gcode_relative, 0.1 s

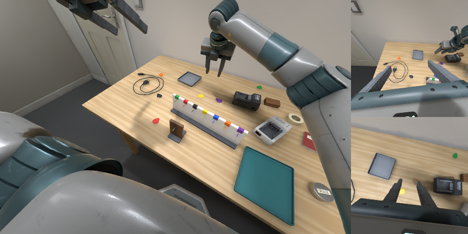R 722 95 141, 38 -3 -92, -7 -100 0, 52. L 499 391 345, 75 -11 -65, -1 -99 16, 128. Base. Camera 124 35 468, 57 27 -78, 42 -91 0

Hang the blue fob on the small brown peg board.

T1 G91 G1 X-24.5 Y4.3 Z-4.6 A-0.1 B0.6 C1.4 S51.7
